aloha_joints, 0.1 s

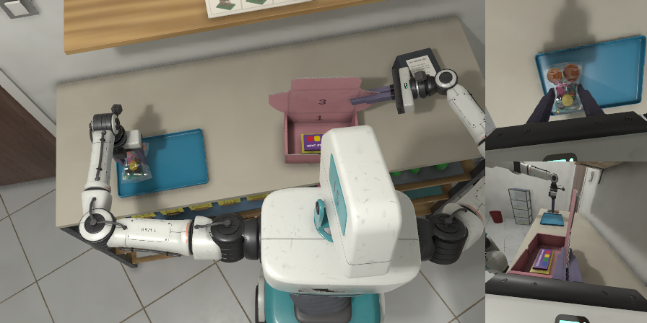R joints 62 49 -66 77 141 -66 -83, 526 -112 994, 0 94 -34, 100 0 0, 2. L joints 68 90 -74 87 91 -84 5, 364 590 904, 0 0 -100, 15 -99 0, 57. Torso joints 369. Base. Camera -185 132 2240, 38 7 -92, 2 -100 -7
[1.185, 1.577, -1.286, 1.511, 1.583, -1.471, 0.087, 0.44, 1.087, 0.853, -1.158, 1.346, 2.465, -1.156, -1.456, 0.02, 0.369, 0.000, 0.000, 0.000]

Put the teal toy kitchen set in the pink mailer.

[1.196, 1.578, -1.272, 1.540, 1.578, -1.495, 0.090, 0.44, 1.086, 0.853, -1.157, 1.346, 2.466, -1.156, -1.456, 0.00, 0.369, 0.000, 0.000, 0.000]
